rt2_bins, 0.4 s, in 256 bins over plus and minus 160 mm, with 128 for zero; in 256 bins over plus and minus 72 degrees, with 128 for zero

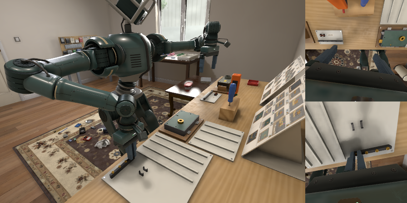R 349 -350 28, 0 0 -100, 1 -100 0, 8. L 400 237 245, -1 0 -100, -22 -98 0, 110. Base. Camera 699 -649 454, -57 71 -42, 79 61 -3

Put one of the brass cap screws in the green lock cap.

0 128 129 145 128 128 128 255 128 128 128 128 128 128 0 128 128 128
